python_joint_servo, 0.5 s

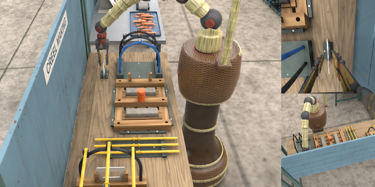R joints 19 52 31 55 0 43 71, 711 -238 111, 0 0 -100, 100 -1 0, 32. Torso joints 374. Base. Camera 532 1703 1324, -4 -79 -61, -100 4 1
arm.servo_j([0.339, 0.911, 0.533, 0.951, 0.005, 0.743, 1.240])
arm.gripper.move(0.032)
torso.move(0.374)
base.move(0.000, 0.000, 0.000)

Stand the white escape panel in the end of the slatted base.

arm.servo_j([0.339, 0.925, 0.535, 0.944, 0.006, 0.731, 1.239])
arm.gripper.move(0.000)
